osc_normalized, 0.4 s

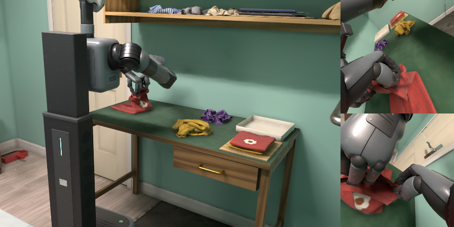R 630 6 132, 1 0 -100, 26 97 0, 0, tips 17 45 120, 25 59 124, 6 60 124, -13 54 121. L 515 20 130, 1 0 -100, -3 100 0, 0, tips 16 -44 121, 24 -57 125, 6 -57 124, -13 -51 121. Base. Camera -1280 -1093 637, 86 41 -29, 44 -90 3

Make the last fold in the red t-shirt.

[0.033, 0.206, -0.074, 0.000, 0.000, 0.000, 1.00, 0.000, 0.000, 0.000, 0.000, 0.000, 0.000, 0.000, 0.000, 0.000, 0.000, 0.000, 0.000, 0.031, 0.209, -0.076, 0.000, 0.000, 0.000, 1.00, 0.000, 0.000, 0.000, 0.000, 0.000, 0.000, 0.000, 0.000, 0.000, 0.000, 0.000, 0.000, 0.000, 0.000, 0.000]
